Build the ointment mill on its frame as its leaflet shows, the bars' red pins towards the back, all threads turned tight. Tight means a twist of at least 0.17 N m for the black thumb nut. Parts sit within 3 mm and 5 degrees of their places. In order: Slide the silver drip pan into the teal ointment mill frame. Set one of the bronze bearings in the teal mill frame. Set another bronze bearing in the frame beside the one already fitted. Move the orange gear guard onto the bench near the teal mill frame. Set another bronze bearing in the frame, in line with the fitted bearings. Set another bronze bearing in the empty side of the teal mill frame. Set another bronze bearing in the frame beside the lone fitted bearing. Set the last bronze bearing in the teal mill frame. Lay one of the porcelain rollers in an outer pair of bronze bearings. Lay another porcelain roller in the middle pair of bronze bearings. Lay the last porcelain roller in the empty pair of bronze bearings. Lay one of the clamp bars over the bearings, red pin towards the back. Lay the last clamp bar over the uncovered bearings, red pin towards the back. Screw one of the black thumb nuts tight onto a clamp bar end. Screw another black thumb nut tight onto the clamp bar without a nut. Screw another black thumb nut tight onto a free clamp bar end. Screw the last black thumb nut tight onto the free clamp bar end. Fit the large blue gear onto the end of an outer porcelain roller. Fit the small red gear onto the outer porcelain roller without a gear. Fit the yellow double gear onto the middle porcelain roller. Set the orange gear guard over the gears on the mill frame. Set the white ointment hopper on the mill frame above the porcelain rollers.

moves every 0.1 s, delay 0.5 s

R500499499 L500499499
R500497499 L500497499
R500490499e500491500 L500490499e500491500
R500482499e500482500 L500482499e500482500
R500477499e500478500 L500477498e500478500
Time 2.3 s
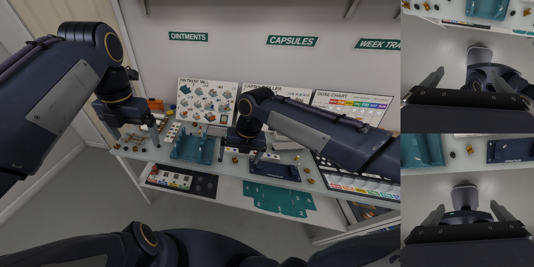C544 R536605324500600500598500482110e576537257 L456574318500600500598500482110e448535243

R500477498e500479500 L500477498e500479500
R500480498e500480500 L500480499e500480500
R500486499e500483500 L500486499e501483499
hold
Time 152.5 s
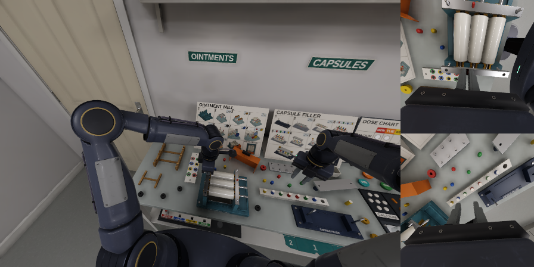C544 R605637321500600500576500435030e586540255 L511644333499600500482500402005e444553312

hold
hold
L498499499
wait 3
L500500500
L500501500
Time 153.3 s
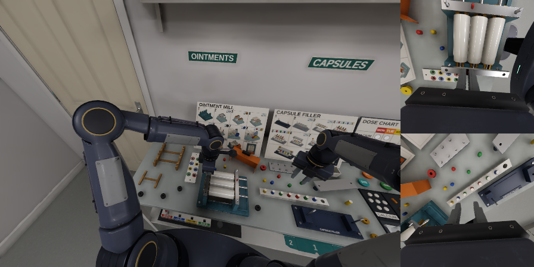C544 R605637321500600500576500435030e586540256 L512644333499600500482500402005e444553312

L500502500500500499500
L500503500
L499504500
L499504499
L499504499
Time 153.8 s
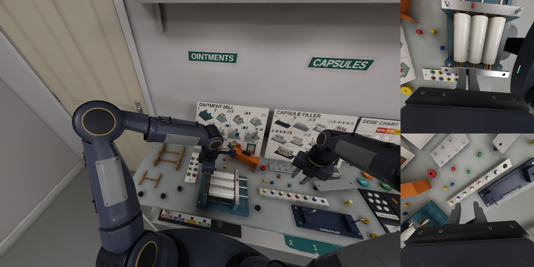C544 R605637321500600500576500435030e586540256 L511645334499600500482500402005e443553313

L499504499
L500505499
L500505499
L499504499
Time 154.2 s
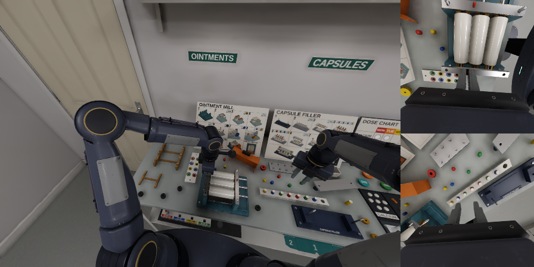C544 R605637321500600500576500435030e586540256 L511646334500600500482500402005e444554313

L499504499
L499504499
L499504499
L499503499
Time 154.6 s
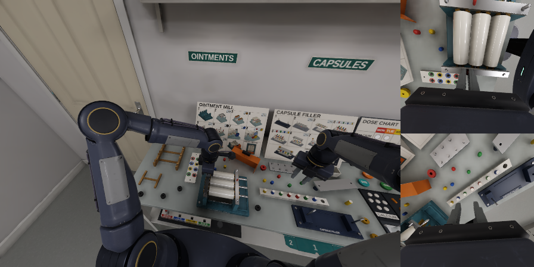C544 R605637321500600500576500435030e586540255 L512649334500600500482500402005e444555314

hold
L500500499
hold
hold
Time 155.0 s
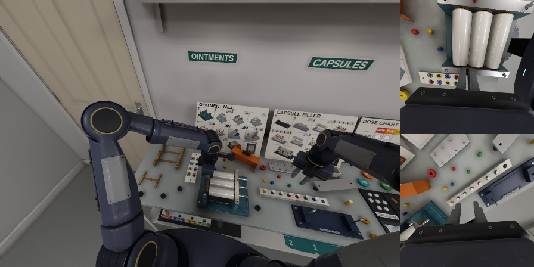C544 R605637321500600500576500435030e586540255 L511651334500600500482500402005e445555315

hold
L499501499500500500510
L499501499500500500508
hold
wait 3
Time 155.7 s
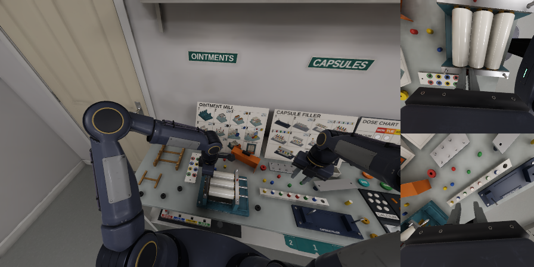C544 R605637321500600500576500435030e586540256 L512652334500600500482500402005e445555316

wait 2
L499488499
L497478498500496500521
L487482496500481500500
L475491495500466500500
L468499495500457500500
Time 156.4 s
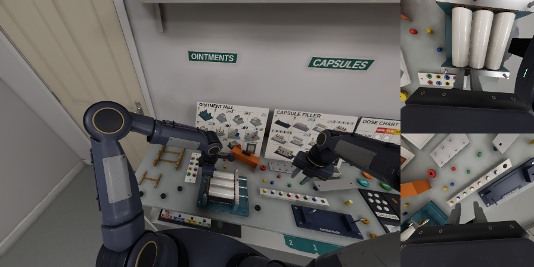C544 R605637321500600500576500435030e586540256 L511652334500600500482500402013e445556316

L467504495500455500500
L465509495500453500500
L465513494500453500500
L466515494500454500500e490495486
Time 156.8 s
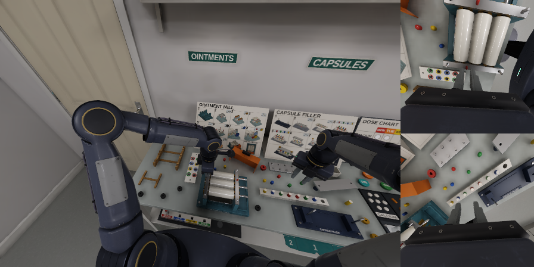C544 R605637321500600500576500435030e586540256 L508646333500600500502500400017e441550308

L467515494500454500500
L470517495500458500500
L473521495500462500500
L481529496500474500500
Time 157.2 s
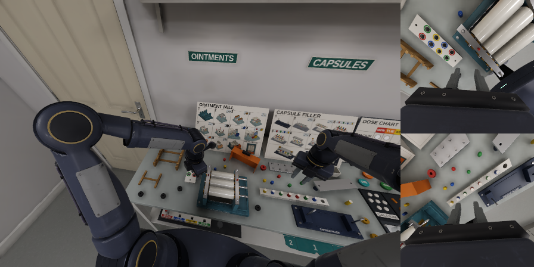C544 R605637321500600500576500435030e586540256 L493648331500600500565500424034e436545298

L490535497500487500500
L496530499500495500500
L499520499
L500509499
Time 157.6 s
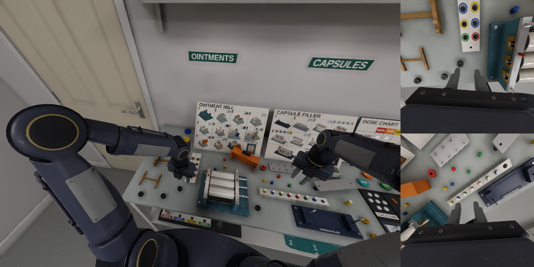C544 R605637321500600500576500435030e586540256 L479656329500600500598500481034e434544294

L500502499
hold
hold
hold
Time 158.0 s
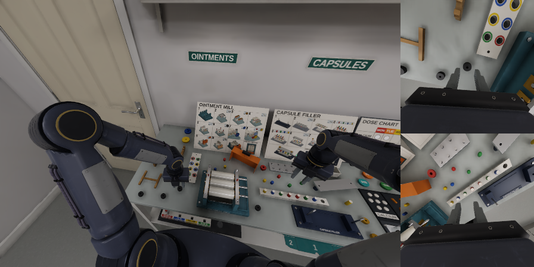C544 R605637321500600500576500435030e586540256 L475669328500600500600500500034e437548303

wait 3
L500502499
L500505499
L500509499
L500511499
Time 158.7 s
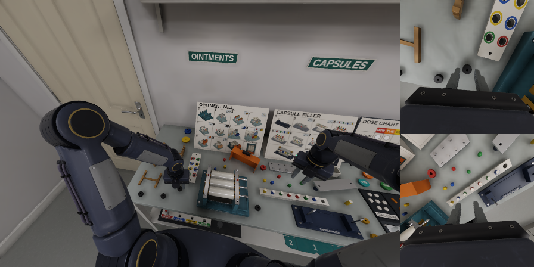C544 R605637321500600500576500435030e586540256 L476671328500600500600500500034e437548304

L499510499500500501500
L499506499
L500503499
hold
hold
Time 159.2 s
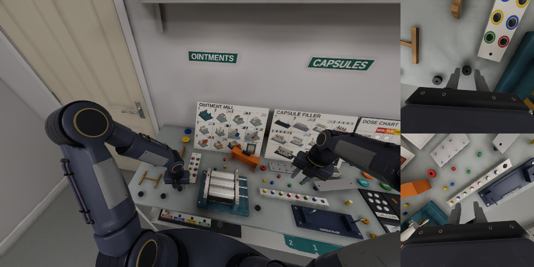C544 R605637321500600500576500435030e586540256 L476673328500600500600500500034e438549306

L499499499500500500466
hold
hold
hold
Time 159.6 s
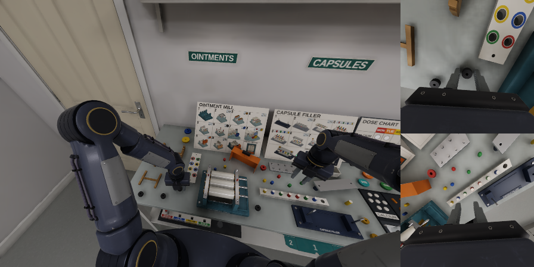C544 R605637321500600500576500435030e586540256 L476677328499600500600501500034e440551309

hold
hold
hold
hold
L500492500
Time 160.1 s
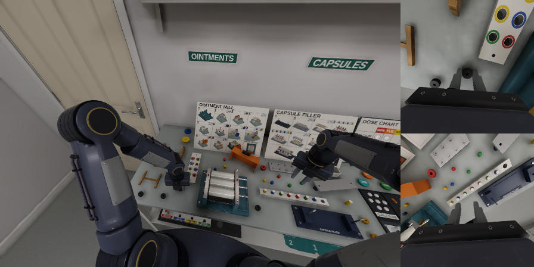C544 R605637321500600500576500435030e586540256 L476676328499600500600501500024e440551309

L500483500
L500469499500499500500
L503459500500497500500
L509456504500490500500
L516461508500482500500
L525469512500472500500
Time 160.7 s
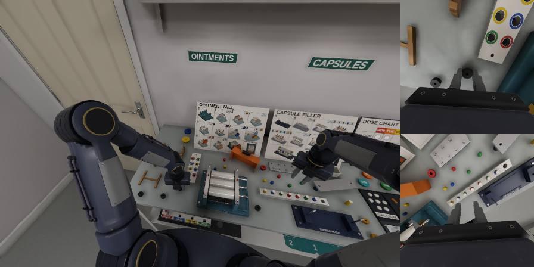C544 R605637321500600500576500435030e586540256 L476674328499600500600501500024e440550308

L532476516500464500500e513501508
L536480518500460500500
L538482519500458499500
L539486518501457499500
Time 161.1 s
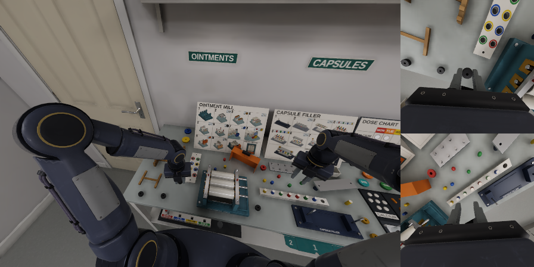C544 R605637321500600500576500435030e586540256 L479657330499600500599501511024e436544296

L539490518501457500500
L536497517501460500500
L529503515500466500500
L516503509500480500500
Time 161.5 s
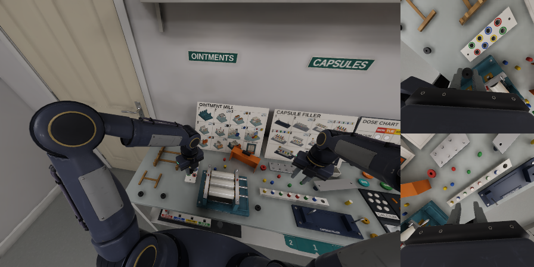C544 R605637321500600500576500435030e586540256 L495645338500600499574501568024e444544298

L504501502501493499500
L499499499501499499500
hold
hold
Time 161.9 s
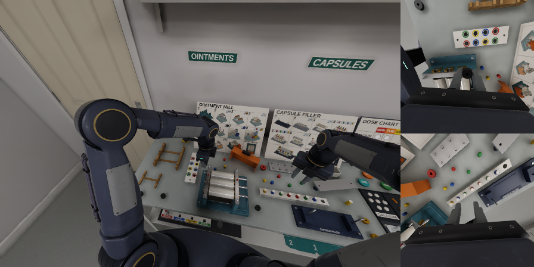C544 R605637321500600500576500435030e586540256 L511644346499600499523501597024e458546304

hold
hold
L500500498
L501501498
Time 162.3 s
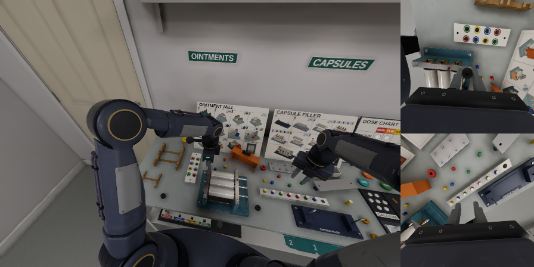C544 R605637321500600500576500435030e586540255 L512644347500600500517500599024e459546305

L502501498
L503502498
L503502498
L501503499
L500503499
L499504499500501500500
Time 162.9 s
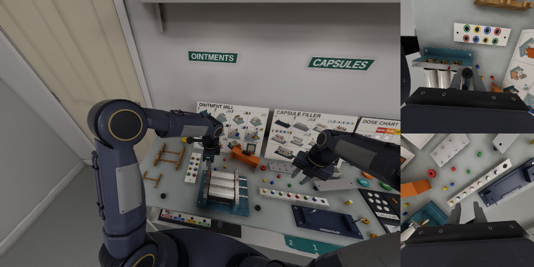C544 R605637321500600500576500435030e586540255 L513645347500600500517500598024e459546305

L499505499
L499505499
L499505499
L499504499
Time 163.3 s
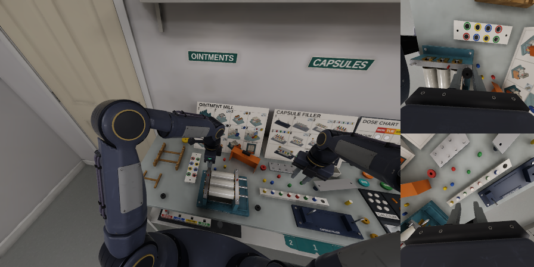C544 R605637321500600500576500435030e586540255 L514646346500600500517500598024e460547306

L499504499
L499503499
L500501499
L500501499
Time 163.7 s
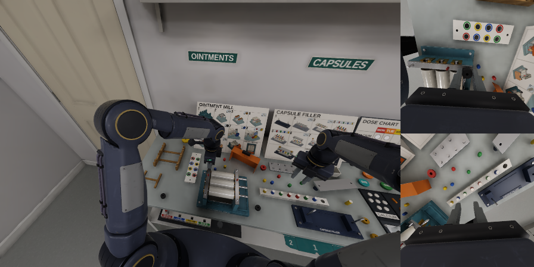C544 R605637321500600500576500435030e586540255 L514648346500600500518500598024e461548306

hold
hold
L500501499500524500500
L500501499500549500500e488507511
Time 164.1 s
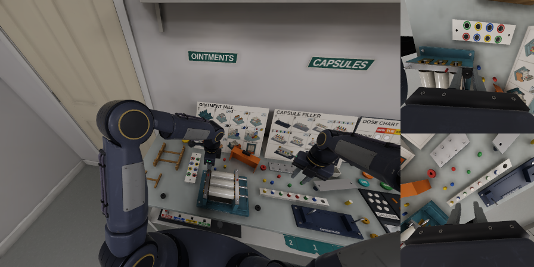C544 R605637321500600500576500435030e586540256 L514650346500600500518500598024e462548307

L499501499500558499500
L499501499500559499500
L499501499500560500500
L499501499500559500500
L499501499500560500500e487511513
